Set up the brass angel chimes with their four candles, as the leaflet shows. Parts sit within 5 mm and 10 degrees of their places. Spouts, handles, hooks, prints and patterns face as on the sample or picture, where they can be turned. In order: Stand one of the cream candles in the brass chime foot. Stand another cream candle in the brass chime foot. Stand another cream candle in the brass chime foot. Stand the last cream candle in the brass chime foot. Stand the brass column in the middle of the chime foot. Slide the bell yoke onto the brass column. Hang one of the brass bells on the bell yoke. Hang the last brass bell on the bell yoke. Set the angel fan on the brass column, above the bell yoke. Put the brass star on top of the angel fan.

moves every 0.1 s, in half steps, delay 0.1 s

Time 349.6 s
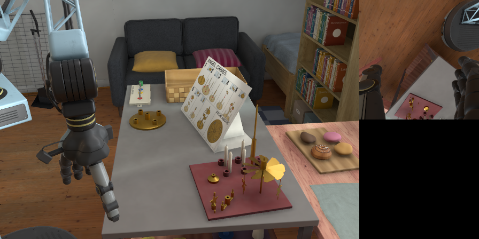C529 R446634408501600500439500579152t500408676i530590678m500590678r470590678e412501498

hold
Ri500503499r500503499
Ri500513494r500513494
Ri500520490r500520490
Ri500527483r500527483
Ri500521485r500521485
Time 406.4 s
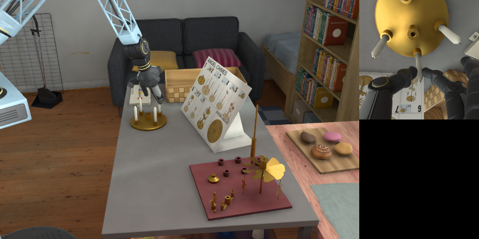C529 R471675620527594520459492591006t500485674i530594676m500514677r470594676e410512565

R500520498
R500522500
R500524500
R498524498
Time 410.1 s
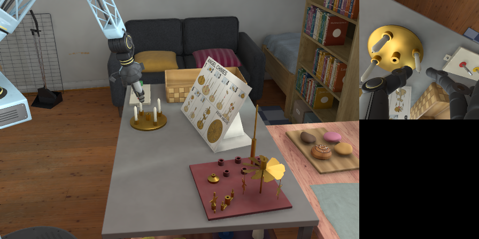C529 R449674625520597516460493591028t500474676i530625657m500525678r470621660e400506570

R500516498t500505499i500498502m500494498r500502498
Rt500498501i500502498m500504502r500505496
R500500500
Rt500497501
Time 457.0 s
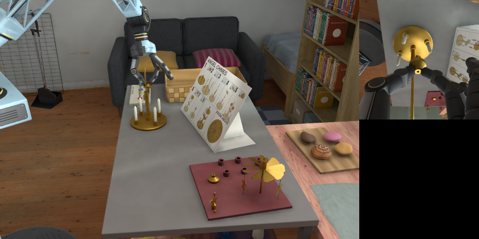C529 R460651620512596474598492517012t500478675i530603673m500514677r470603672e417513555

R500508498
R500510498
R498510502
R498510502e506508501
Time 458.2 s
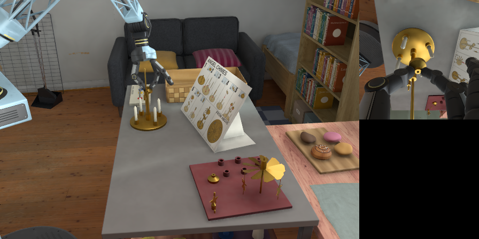C529 R460657621512596475598493517012t500478675i530603673m500514677r470603672e419516556

hold
Rt500502499i500502498m500496498r500501499
R500498498500498500500t500497500i500510494m500504500r500509494
Rt500490500i500516489m500514500r500516489
Rt500488500i500516489m500518501r500516489
Ri500512490r500511492
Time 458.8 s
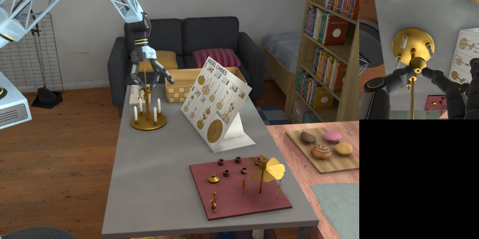C529 R460657620512596475598493518020t500475675i530612667m500518677r470611667e419516556

Rt500495500i500507494r500508494
hold
R500498500
R500484500i500501499
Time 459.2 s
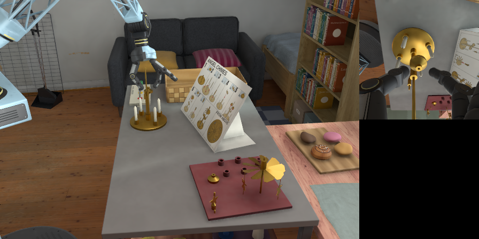C529 R460657620512596475598493518042t500466676i530624658m500532678r470625657e419516556

R500462500
R500432500502494500500
R500410500506488501500e472452458
R500394498506484501500e468446446
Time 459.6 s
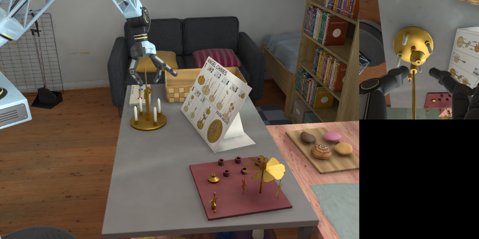C529 R460649620512596476598492520042t500466676i530624657m500532678r470625657e416512553

R503390492506482501500e466446444
R511396478508478503500e464448435
R522412458509476505500
R538456430509476505500
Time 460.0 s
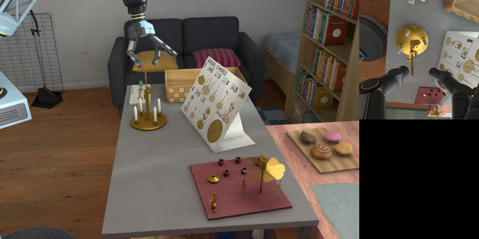C529 R461626619515598484594492533042t500466676i530625657m500532678r470625657e408500541

R548504414509478505500
R549536408507480505500e519504424
R549548406507482505500
R549550406507484505500
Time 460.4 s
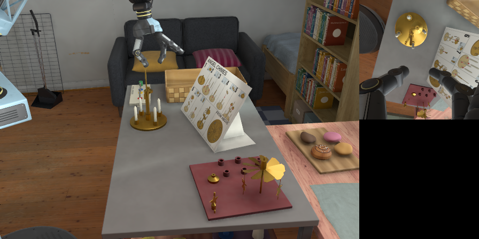C529 R470624602514599492587492548042t500466676i530625657m500532678r470625657e407496525

R547550408507484503500
R547550410507484503500e528526429
R547550410507484503500e532532427
R547550408505484503500e532536427
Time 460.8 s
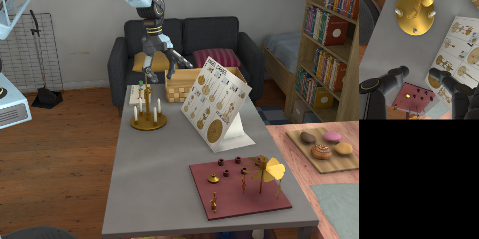C529 R480635583511599498581492559042t500466676i530625657m500532678r470625657e413500510

R547550408505484503500
R547550410505484505500
R547548410507482505500
R547550410507482503500e527554421
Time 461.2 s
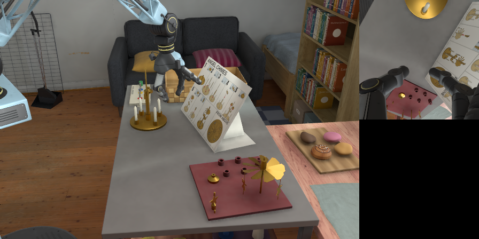C529 R490646563507600503573493568042t500466676i530625657m500532678r470625657e420509494

R547548408505484503500e527558423
R547550410503484504500e526562427
R547550410505484505500
R547550410505484505500
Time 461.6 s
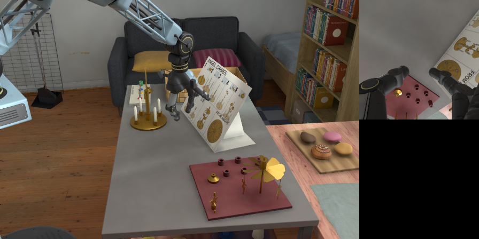C529 R500656544503600507564493577042t500466676i530625657m500532678r470625657e426522478

R549550408503484504500
R547550410503482504500
R547550410503482506500e518580445
R547550410503484506500e517582449
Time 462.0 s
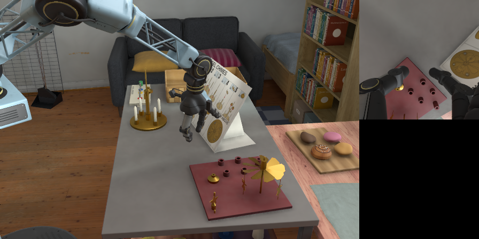C529 R511667524498599510553493584042t500466676i530625657m500532678r470625657e430537465

R547552410503484506500e516580459
R544548417503484504500e516574471
R541544421503486504500e515570480
R531534439500490502500e514556488
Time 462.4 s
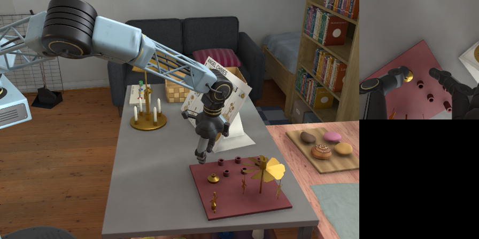C529 R521678505491599513543492590042t500466676i530625657m500532678r470625657e434554455

R520522461498492502500
R510510482
hold
hold
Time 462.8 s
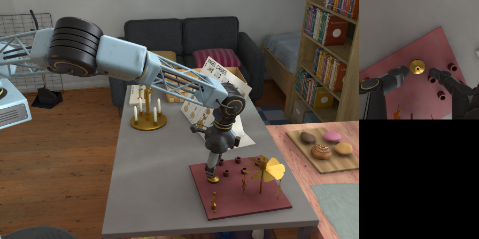C529 R526683496488598513537493593042t500466676i530625657m500532678r470625657e436564453

hold
hold
hold
R500498502
hold
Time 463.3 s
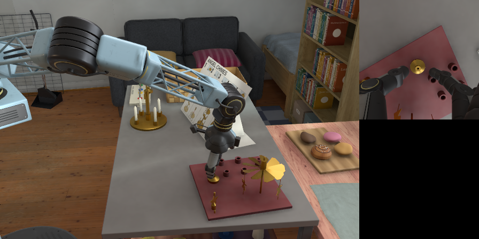C529 R526683495488599512537493593042t500466676i530625657m500532678r470625657e436563454

hold
hold
R500512500t500503500m500496500
R502524500t500504500m500495500
R502532500t500504500m500495500
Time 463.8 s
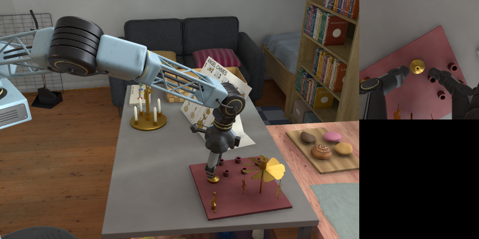C529 R526684496489599512537493593041t500467676i530625657m500531678r470625657e436564454

R500528500t500504500m500495500
R498516500t500504500m500495500
Rt500504500m500495500
Rt500504500m500495500
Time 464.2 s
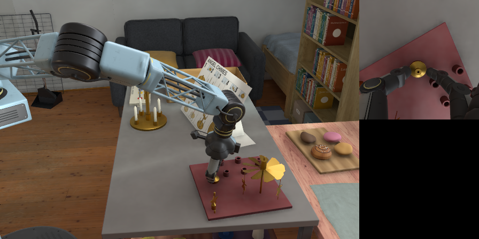C529 R526689496488599512537493593030t500472675i530625657m500525678r470625657e438567454

Rt500504500m500495500
Rt500504500m500495500
Rt500504500m500495500
R500500500t500504500m500495500
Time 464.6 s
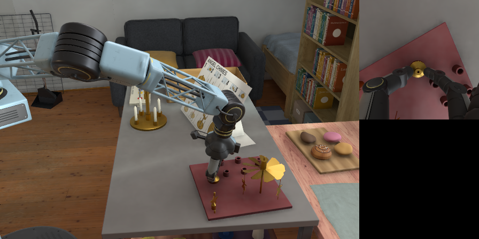C529 R526689496488599512537493593019t500476675i530625657m500519678r470625657e437567454

Rt500504501m500495500
Rt500504501m500495500
Rt500500499m500498499
Rt500503498i500497503m500494497r500498502
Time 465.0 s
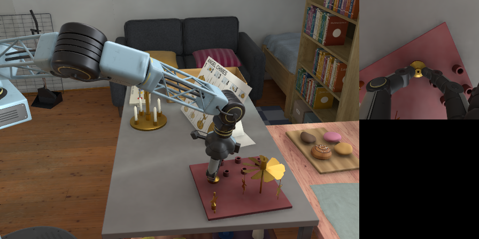C529 R526689496489599512537493593012t500480676i530625657m500515679r470625657e437567454

Ri500493506m500493497r500494505
Rt500504499i500493506r500492507
Ri500492506r500492506
Ri500492506r500493506
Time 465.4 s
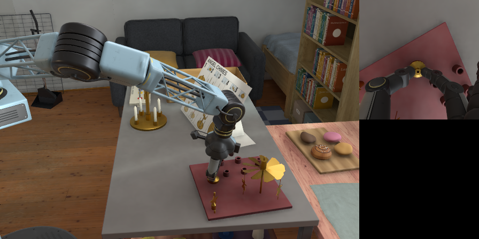C529 R526689496489599512537493593011t500479676i530618662m500513678r470619662e437567454

Ri500492506r500494504
R500490500i500492505r500494504
R498476500
R492462511500504500500i500496502r500495503
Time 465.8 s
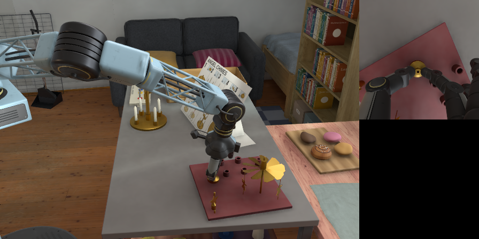C529 R526688496489599512537493593011t500480676i530608669m500513678r470610668e437566454

R482456527500510500500i500496502r500495503
R469454551500516500500e484450502
R456458571500520500500r500496502
R447462583500520502500
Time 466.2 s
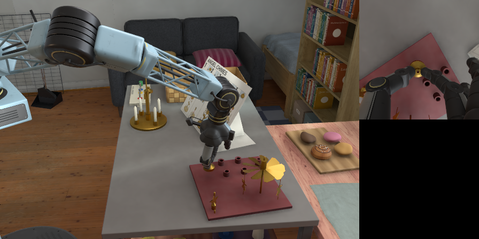C529 R521679503490599513545493589011t500480676i530604672m500513678r470605671e435558455

R446464587502520502500
R446466587502520502500e488442526
R444466587500520502500e488446528
R444466589500518502500
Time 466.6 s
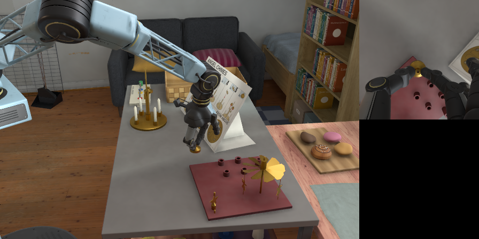C529 R508671524492599514560493580011t500480676i530604672m500513678r470603672e431541462

R446466587500518502500
R446466585502520500500
R444468587502520500500e486450542
R444468587500520502500e488454544
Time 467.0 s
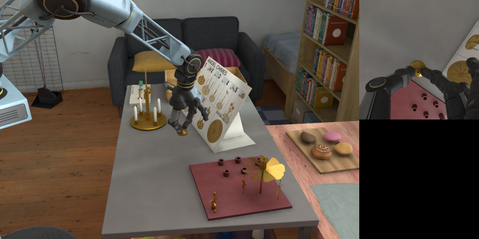C529 R498665540494599516570493571011t500480676i530603672m500513678r470603672e429531469

R446468587500520502500
R446466587500518502500
R444466585500518502500
R446466585502520502500e482456555
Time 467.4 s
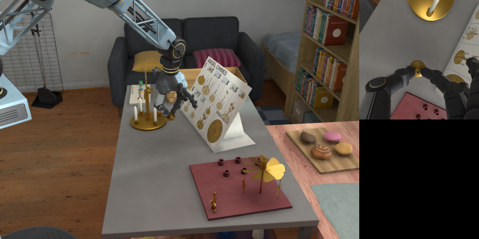C529 R486658559496599516579493561011t500480676i530603672m500513678r470603672e426520481

R446468587502520502500e480460556
R446468587500520502500e478462560
R446468587500520500500e477462564
R444468587500518500500e475460564
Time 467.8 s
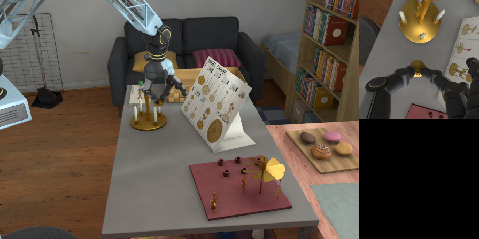C529 R474651578498599517588493547011t500480676i530603672m500513678r470603672e421511494

R444468585500518502500e473464565
R447472583500520502500e473470563
R451478578502520500500e476474560
R462492560502516500500
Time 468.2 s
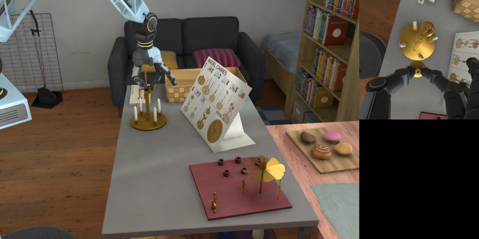C529 R463645596501599517594493534011t500480676i530603672m500513678r470603672e416503509

R475506538500510502500
R488508518500506502500
R497504505
hold
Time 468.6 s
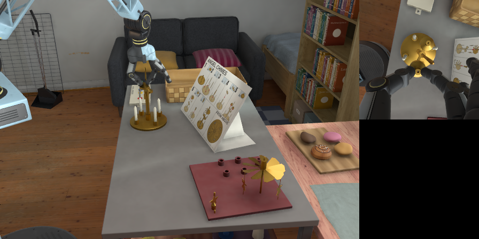C529 R458646603501598517596494527011t500480676i530603672m500513678r470603672e414501517

hold
hold
hold
R500500500
R500504500500500498500
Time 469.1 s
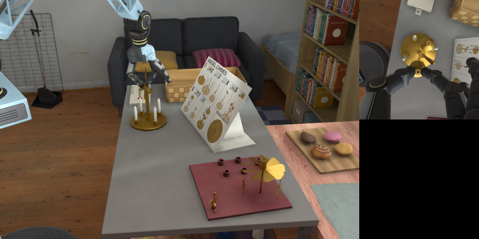C529 R458646603501598518596494527011t500480676i530603672m500513678r470603672e414501517

R500508500
R500510500
R502512500
R500512500500500498500
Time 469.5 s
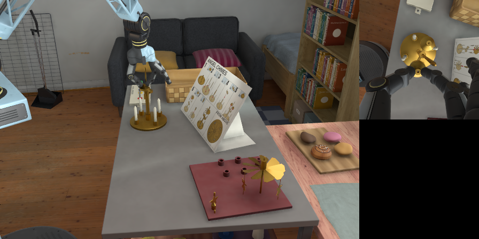C529 R458647603502598518596493527011t500480676i530603672m500513678r470603672e414501518

R500510500
R498508500t500505498i500499501m500495498
R500510500498500498500
R500512500
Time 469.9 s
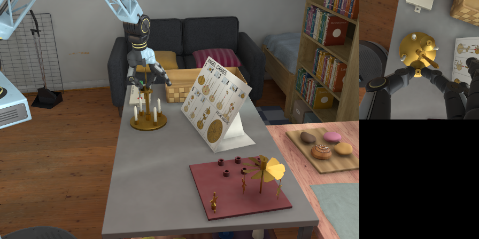C529 R458650603503598517596492527010t500480676i530603672m500513678r470603672e415502519

R498510502
R500510500
R500510500
R500510500
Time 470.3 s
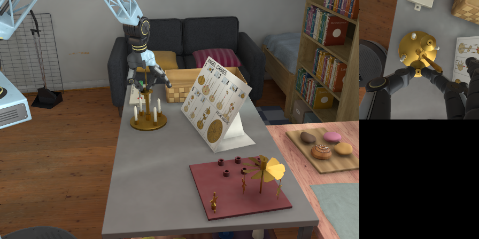C529 R458652603504599516596492527010t500480675i530603673m500514678r470603672e415502521

R500510500
R500510500
R500510500
R499510496
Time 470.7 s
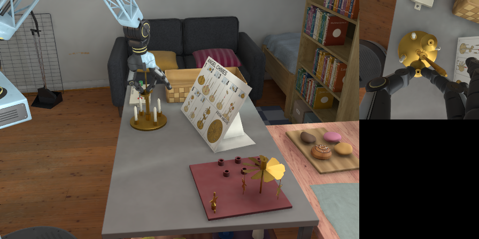C529 R458655604504599516596492527010t500480675i530603673m500514678r470603672e417504522

R499510494
R497510494
R497508496
R497508496
